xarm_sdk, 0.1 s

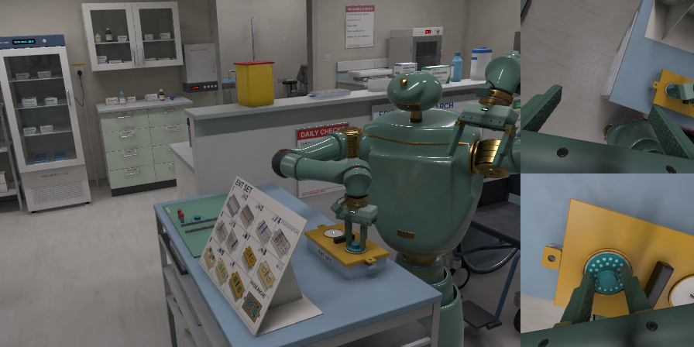R 456 -41 81, 0 0 -100, -1 -100 0, 34. L 477 262 389, 41 -17 -89, -38 -93 1, 110. Base. Camera 1574 504 679, -75 -60 -29, -61 79 -5
right.set_servo_cartesian([455.8, -41.2, 80.8, 180.0, -0.1, -0.5])
right.set_gripper_position(259)
left.set_servo_cartesian([476.9, 262.2, 388.6, 179.5, -26.5, -22.1])
left.set_gripper_position(850)
base.move(0.0, 0.0, 0.0)

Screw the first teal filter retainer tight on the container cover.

right.set_servo_cartesian([456.3, -41.1, 80.2, 180.0, -0.1, 10.5])
right.set_gripper_position(128)
left.set_servo_cartesian([476.8, 262.0, 388.6, 179.6, -26.5, -22.1])
base.move(0.0, -0.1, 0.0)
